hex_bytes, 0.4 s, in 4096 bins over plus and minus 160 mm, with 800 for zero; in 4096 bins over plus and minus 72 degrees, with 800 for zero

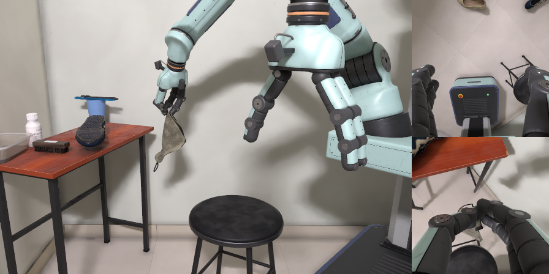R -138 237 1232, -23 87 44, 69 -17 71, 0, tips 0 -5 177, 15 3 178, -15 13 179. L 147 154 539, 0 100 0, -71 0 70, 152, tips 0 92 177, 15 -91 178, -15 -91 178. Camera 956, 0 26 96, 100 -1 0

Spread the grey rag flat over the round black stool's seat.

2DE6EF7387A17DD8B3FF18007CC81A80082980F80082880F800801800800800800000800800800800800800800800800
